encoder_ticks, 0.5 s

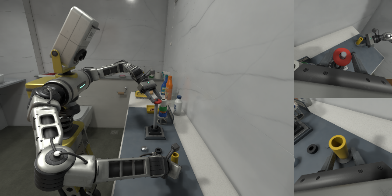R joints 61 58 -77 77 -59 35 -57, 579 -264 31, 51 60 -62, 76 -64 0, 49. L joints 102 38 -94 109 -109 46 38, 518 8 247, 56 -56 -62, -71 -71 0, 57. Torso joints 475. Base. Camera 414 -752 539, 6 93 -35, 100 -5 4
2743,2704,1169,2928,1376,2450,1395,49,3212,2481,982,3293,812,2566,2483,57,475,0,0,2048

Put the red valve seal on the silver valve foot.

2744,2700,1168,2922,1374,2452,1393,38,3123,2479,949,3301,677,2519,2539,45,474,0,0,2048
